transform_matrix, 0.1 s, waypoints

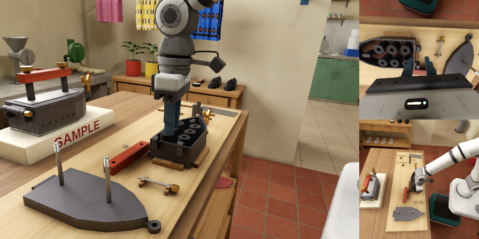R 490 145 941, 2 0 -100, -40 92 -1, 29. Camera 175 529 1139, 57 -75 -34, -78 -62 5
matrix: -0.918 -0.396 0.017 0.490 -0.396 0.918 -0.004 0.145 -0.014 -0.011 -1.000 0.941; gripper: 0.029

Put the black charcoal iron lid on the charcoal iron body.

matrix: -0.994 -0.108 0.008 0.488 -0.108 0.994 -0.005 0.177 -0.008 -0.006 -1.000 0.946
